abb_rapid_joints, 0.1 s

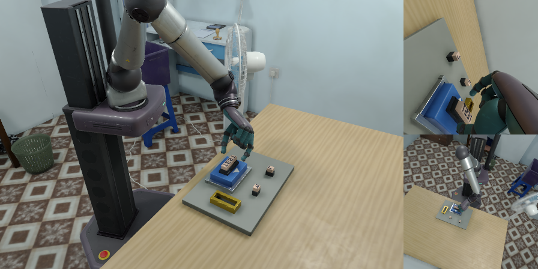R joints 41 41 52 123 75 -71 -94, 463 -137 853, -20 -59 -78, 93 -36 2, 35, tips 15 13 124, 15 82 125, 7 44 67, -10 41 60, -22 41 54. Torso joints 606. Camera 566 -907 1424, -21 81 -54, 97 24 -2
MoveAbsJ [41.3,41.0,51.7,123.0,74.9,-71.1,-93.8], vmax, fine, tool0;
g_MoveTo 35.3;
Set_thumb [14.8,12.6,124.2];
Set_index [15.1,81.8,125.4];
Set_middle [6.8,44.0,66.6];
Set_ring [-9.5,41.0,59.7];
Set_little [-21.8,40.7,53.9];
Set_torso [606.4];

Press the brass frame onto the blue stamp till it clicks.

MoveAbsJ [48.1,38.6,55.5,119.9,83.0,-67.9,-93.2], vmax, fine, tool0;
g_MoveTo 41.8;
Set_thumb [14.8,7.4,124.0];
Set_index [15.2,85.9,125.1];
Set_middle [5.9,43.3,72.4];
Set_ring [-9.6,40.6,64.0];
Set_little [-20.8,39.5,57.8];
